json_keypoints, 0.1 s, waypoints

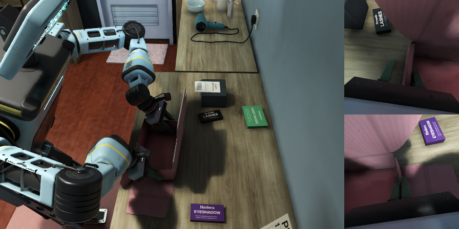R 500 -108 32, 64 5 -76, 6 -100 -1, 3. L 528 138 35, 58 3 -81, -11 -99 -12, 38. Base. Camera 616 -687 914, -7 71 -70, 100 7 -3
{"right": {"points": [422.7, -114.3, 123.4, 499.5, -97.1, 32.0, 500.8, -119.7, 31.7]}, "left": {"points": [457.5, 134.3, 132.1, 524.4, 109.3, 31.3, 530.8, 166.8, 38.2]}, "base": [0.0, 0.0, 0.000]}

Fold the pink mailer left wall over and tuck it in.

{"right": {"points": [424.3, -117.0, 121.9, 501.4, -104.4, 30.2, 501.9, -124.4, 30.1]}, "left": {"points": [448.5, 132.2, 119.4, 524.5, 112.9, 24.4, 529.9, 167.9, 34.1]}, "base": [-0.1, 0.2, 0.000]}
